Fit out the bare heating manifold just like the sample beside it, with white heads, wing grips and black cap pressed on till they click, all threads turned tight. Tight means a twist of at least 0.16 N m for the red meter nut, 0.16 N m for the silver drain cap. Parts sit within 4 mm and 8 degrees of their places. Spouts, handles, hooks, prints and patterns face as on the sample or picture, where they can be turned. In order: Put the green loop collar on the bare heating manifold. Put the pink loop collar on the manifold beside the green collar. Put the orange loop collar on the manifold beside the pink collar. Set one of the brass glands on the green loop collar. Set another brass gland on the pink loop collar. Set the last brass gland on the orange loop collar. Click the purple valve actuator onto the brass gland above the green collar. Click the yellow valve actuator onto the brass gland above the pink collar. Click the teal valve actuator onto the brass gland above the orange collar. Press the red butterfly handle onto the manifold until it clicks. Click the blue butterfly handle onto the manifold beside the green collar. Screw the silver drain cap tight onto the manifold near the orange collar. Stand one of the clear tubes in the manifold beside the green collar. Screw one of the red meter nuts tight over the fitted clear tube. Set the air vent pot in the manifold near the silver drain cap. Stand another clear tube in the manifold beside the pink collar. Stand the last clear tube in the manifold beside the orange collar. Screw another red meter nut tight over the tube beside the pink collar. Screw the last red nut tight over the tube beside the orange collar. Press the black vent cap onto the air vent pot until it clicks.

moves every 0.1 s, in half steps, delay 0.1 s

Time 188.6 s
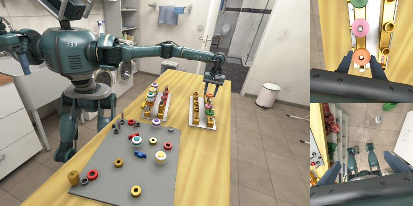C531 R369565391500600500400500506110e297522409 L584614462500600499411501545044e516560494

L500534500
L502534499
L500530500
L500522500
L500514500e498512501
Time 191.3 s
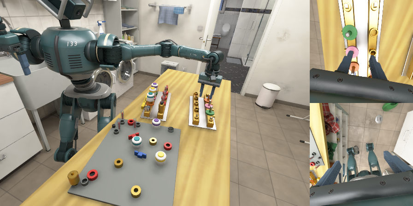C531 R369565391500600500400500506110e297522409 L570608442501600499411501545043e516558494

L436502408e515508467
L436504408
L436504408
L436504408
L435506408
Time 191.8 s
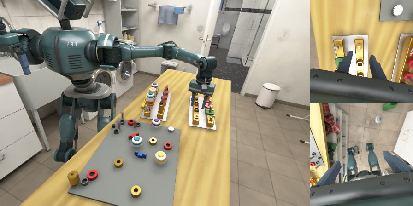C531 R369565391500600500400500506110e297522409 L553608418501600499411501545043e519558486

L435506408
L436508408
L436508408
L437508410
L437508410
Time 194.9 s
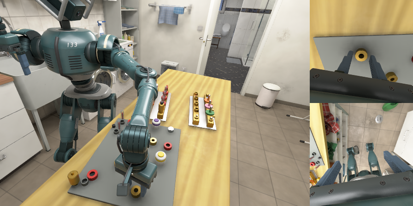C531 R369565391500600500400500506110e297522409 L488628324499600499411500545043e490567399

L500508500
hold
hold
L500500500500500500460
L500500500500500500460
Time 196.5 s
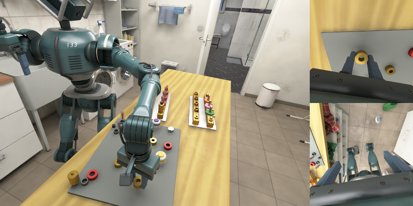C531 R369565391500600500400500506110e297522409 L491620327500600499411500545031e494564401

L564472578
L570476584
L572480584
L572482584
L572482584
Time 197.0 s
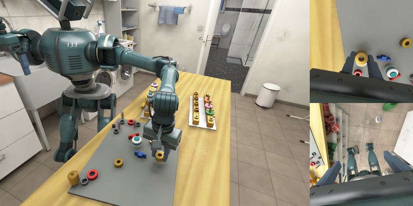C531 R369565391500600500400500506110e297522409 L508613347500600499411500545031e511562420

L572484586
L570486584
L570488586
L570488584
L572488586
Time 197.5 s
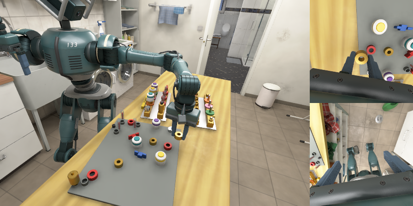C531 R369565391500600500400500506110e297522409 L527610370500600499411501545031e521561443

L572488586
L572490586
L572492584
L572492584
L572492586
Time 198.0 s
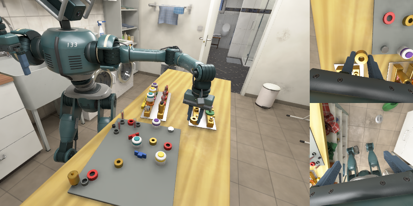C531 R369565391500600500400500506110e297522409 L546607392500600499411501546031e523560462

L572492586
L572494586e496502545
L572496586e495506541
L570498586
L567500581
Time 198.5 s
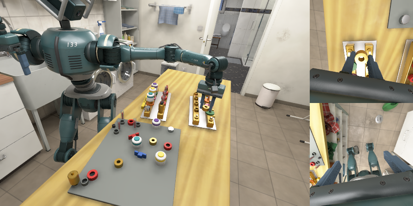C531 R369565391500600500400500506110e297522409 L565606415500600498411501546031e522559475

L560502572
L549506557
L535510542
L519516522
L506518507
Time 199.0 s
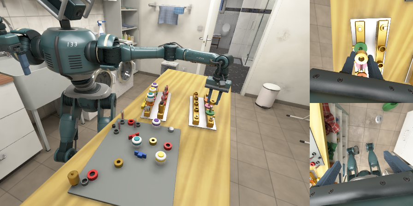C531 R369565391500600500400500506110e297522409 L577608430500600499411501545031e521559479

hold
hold
hold
L500504500
L500508500
L500510500
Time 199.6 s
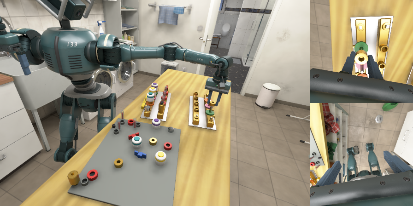C531 R369565391500600500400500506110e297522409 L578610430500600499411501545031e521559480

L500512500
L498514501e502510501
L500514500
L500520500
L500526500
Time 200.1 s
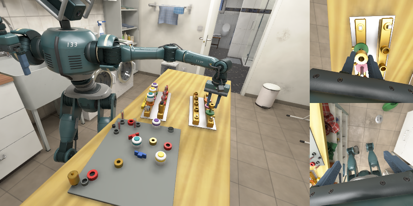C531 R369565391500600500400500506110e297522409 L578613430500600499411501545031e521560480

L500530500
L500526500
L500520500
L500512500
hold
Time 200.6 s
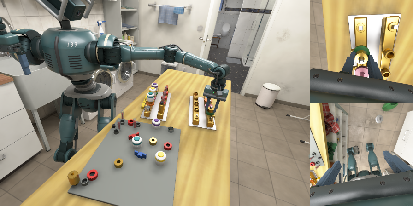C531 R369565391500600500400500506110e297522409 L578620430500600499411501545031e521561480

hold
hold
L500500500500500500512
hold
hold
hold
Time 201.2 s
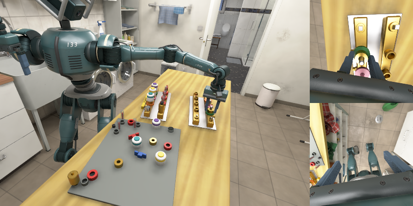C531 R369565391500600500400500506110e297522409 L578621430500600499411501545042e521561480

hold
hold
L500488500
L499474498
L498456499
L495448497
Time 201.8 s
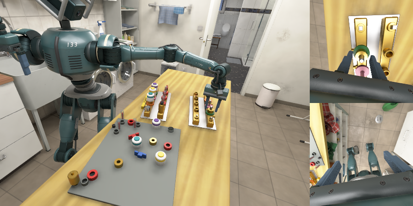C531 R369565391500600500400500506110e297522409 L578617430500600499411501545043e521560480

L485454490
L468466476
L444478458e500504506
L426486444e499504504
L415492435e501504498
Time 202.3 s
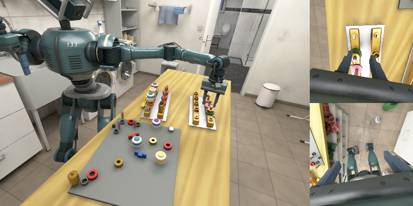C531 R369565391500600500400500506110e297522409 L569608424500600499411501546043e521559481

L411496434e503502489
L411498434e505502482
L413500433e506502476
L412502431
L411504434
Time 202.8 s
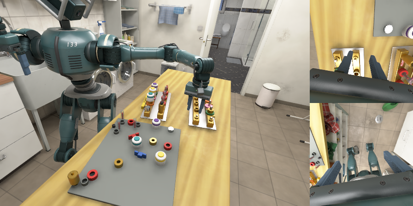C531 R369565391500600500400500506110e297522409 L546607406501600499411501545043e522560478

L411506434
L413506433
L413508433
L413508433
L411510434
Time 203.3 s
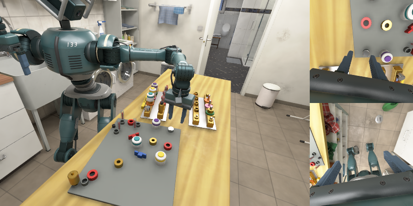C531 R369565391500600500400500506110e297522409 L523608389500600499411501545043e523559466

L413510435
L413512435
L413512433
L411514434e484502415
L413516435e478500417
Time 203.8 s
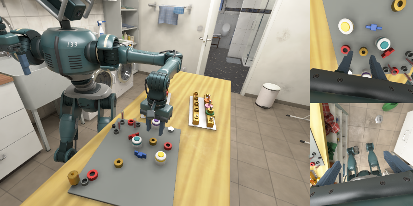C531 R369565391500600500400500506110e297522409 L500611372500600499411500545043e522561446

L413518435e469502413
L414520437e466502416
L418524438e461504422
L423526443e459508428
L439530455e463514444
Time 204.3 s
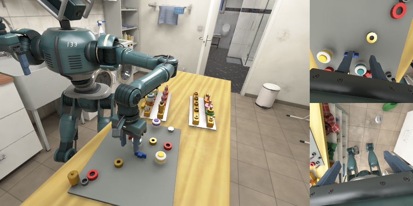C531 R369565391500600500400500506110e297522409 L477616355500600499411500545043e513561424

L458530468
L477528484
L492524494
L500514500
hold
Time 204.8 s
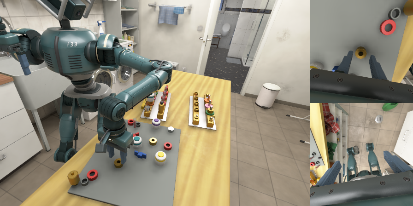C531 R369565391500600500400500506110e297522409 L469623349500600499411500545043e507564414

hold
hold
L502506499
L502514499
L502524499
L500530500
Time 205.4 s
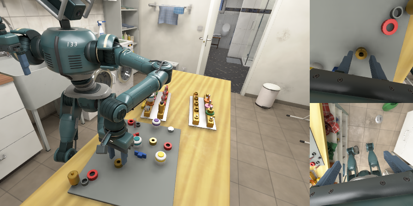C531 R369565391500600500400500506110e297522409 L470625349500600499411500545043e507565414

L501526502
L500516500
L500508500
hold
hold
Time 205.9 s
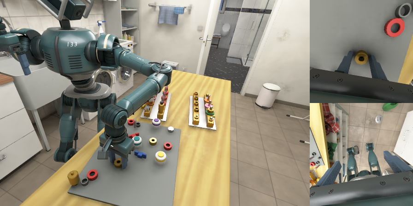C531 R369565391500600500400500506110e297522409 L470630349499600499411500545043e507567414

L500500500500500500460
L500500500500500500460
L500500500500500500463
hold
hold
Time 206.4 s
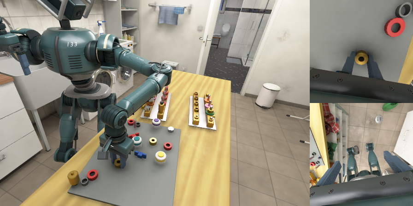C531 R369565391500600500400500506110e297522409 L470630349499600499411500545030e507567414

hold
L500486500
L500470500
L503452503
L511442509
L532442526
L552450545
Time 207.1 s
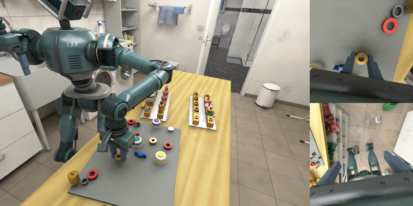C531 R369565391500600500400500506110e297522409 L471622350500600499411500545030e508564416

L571462561
L580468569
L585474574
L588478575
L586482575
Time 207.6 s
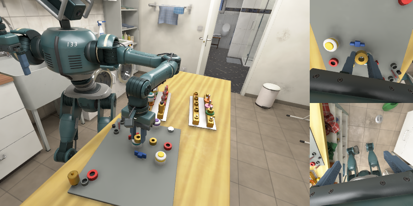C531 R369565391500600500400500506110e297522409 L489612366500600499411500545030e519561435

L586484575
L586486575
L588488577
L588490577
Re500500500 L588490575e496504580
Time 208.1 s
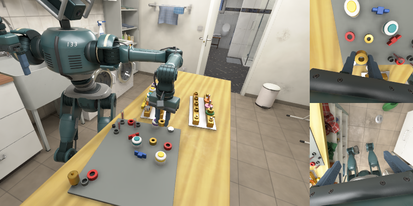C531 R369565391500600500400500506110e297522409 L511608386500600499411500546030e523559460

L588490575e494508573
L588492575
L588494577
L588494577
L588494577
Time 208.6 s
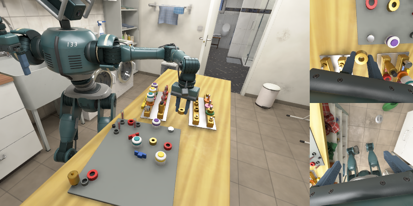C531 R369565391500600500400500506110e297522409 L534606406500600499411500546030e521560479

L588496577e490502538
L588496575e490506530
L586498575e492504523
L586500577e494500516
L586502575e498498507
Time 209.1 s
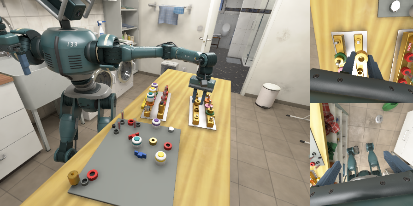C531 R369565391500600500400500506110e297522409 L557605426500600499411500545030e518560489

L583504574e500496500
L577506567e502494493
L561508553e504498491
L544512537e505502488
L524516518
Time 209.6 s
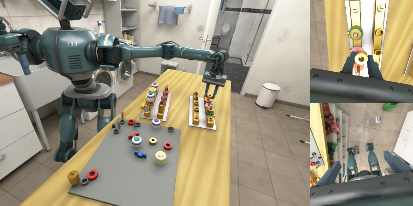C531 R369565391500600500400500506110e297522409 L578607444500600498411500545030e518559489

L510518506
L502512499
hold
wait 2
L498502501
L498506501
